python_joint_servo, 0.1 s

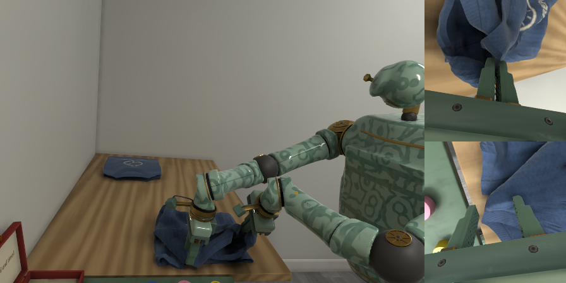R joints 75 4 -62 53 81 -116 -95, 628 -103 845, 12 -17 -98, -12 -98 15, 48. L joints 76 14 -81 96 89 -63 92, 460 -127 904, 7 -65 -76, -8 -76 65, 4. Torso joints 288. Base. Camera 858 682 1319, -31 -93 -19, -95 29 11
right.servo_j([1.301, 0.076, -1.082, 0.917, 1.420, -2.018, -1.661])
right.gripper.move(0.048)
left.servo_j([1.330, 0.237, -1.422, 1.668, 1.547, -1.103, 1.612])
left.gripper.move(0.004)
torso.move(0.288)
base.move(0.000, 0.000, 0.000)

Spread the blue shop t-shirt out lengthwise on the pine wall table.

right.servo_j([1.297, 0.072, -1.086, 0.910, 1.410, -2.005, -1.673])
left.servo_j([1.330, 0.237, -1.421, 1.669, 1.547, -1.103, 1.611])
left.gripper.move(0.001)
